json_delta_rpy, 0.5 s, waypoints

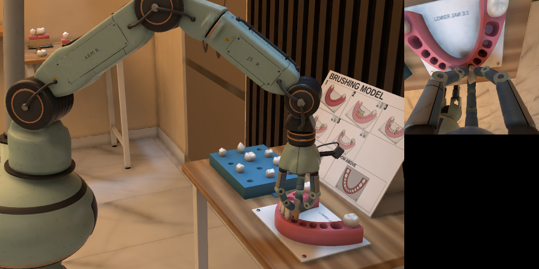R 478 -337 94, 0 0 -100, -63 -78 0, 12, tips 0 -14 147, 12 7 147, -12 7 147. Base. Camera -80 -1207 658, 33 87 -36, 93 -36 -2

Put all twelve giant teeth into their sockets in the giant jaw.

{"arm": {"position": {"x": -0.7, "y": 2.2, "z": -6.0}, "rotation": {"roll": 0.4, "pitch": 1.6, "yaw": -0.4}, "grip": 0.00, "thumb": {"thumb_x": 0.0, "thumb_y": 7.8, "thumb_z": -3.5}, "index": {"index_x": -9.6, "index_y": -5.4, "index_z": -5.2}, "middle": {"middle_x": 11.0, "middle_y": -6.0, "middle_z": -6.0}}}
